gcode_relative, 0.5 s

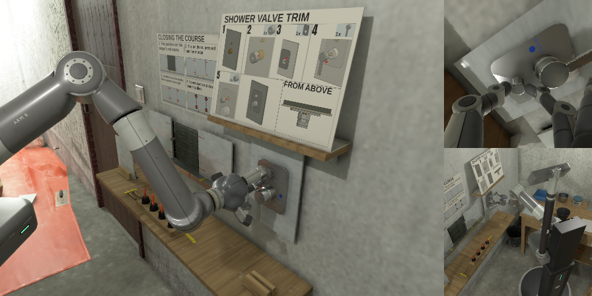R 771 288 333, 74 67 0, -38 42 -83, 21, tips 0 -23 176, 30 121 160, 0 21 179, -30 121 160. Base. Camera 665 -517 749, -2 93 -37, 100 2 0

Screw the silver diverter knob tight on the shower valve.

G91 G1 X0.3 Y0.2 Z-0.1 A2.3 B2.6 C0.1 S2.5
M100 (thumb) 0.0 19.5 -10.1
M100 (index) 0.0 -13.4 10.8
M100 (middle) 0.0 -30.0 -17.1
M100 (ring) 0.0 -13.4 10.9
